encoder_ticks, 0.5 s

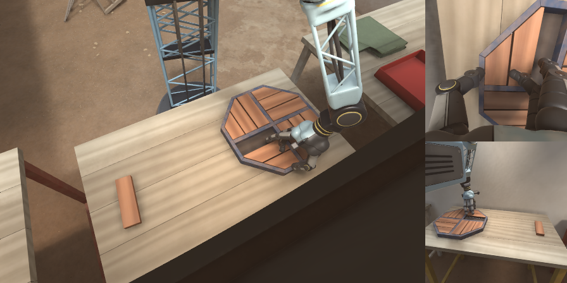R joints -9 77 25 81 120 -45 52, 718 252 858, 1 -24 -97, -96 -26 5, 52, tips 0 -36 176, 30 95 177, 0 39 178, -30 94 176. Torso joints 788. Base. Camera 983 -105 1586, -47 12 -88, 22 97 1
1942,2929,2333,2968,3412,1534,2642,52,0,-36,176,30,95,177,0,39,178,-30,94,176,788,0,0,2048

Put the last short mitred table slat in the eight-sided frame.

1942,2930,2334,2967,3413,1533,2641,62,0,-44,176,30,112,166,0,42,178,-30,113,167,788,0,0,2048
